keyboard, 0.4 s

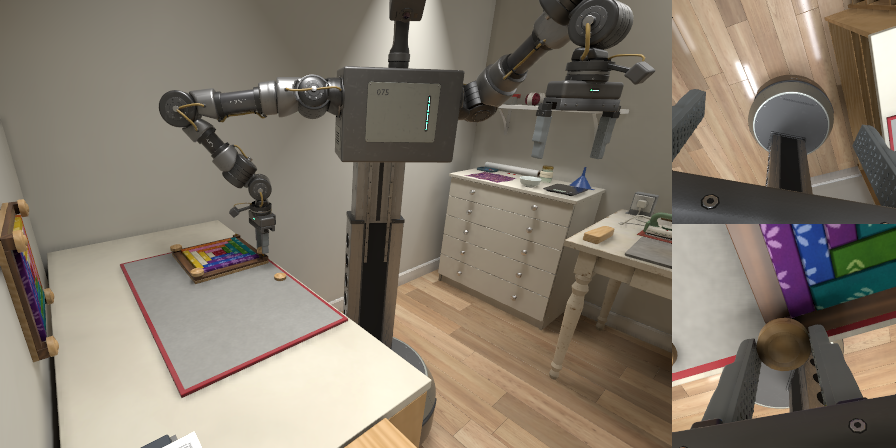R -234 496 1093, -1 100 0, -55 0 84, 37. L 432 93 665, 0 100 0, -99 0 -12, 110. Base. Camera 562, 1 35 94, 100 -3 0

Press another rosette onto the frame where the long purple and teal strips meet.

R> f15 w1 x37
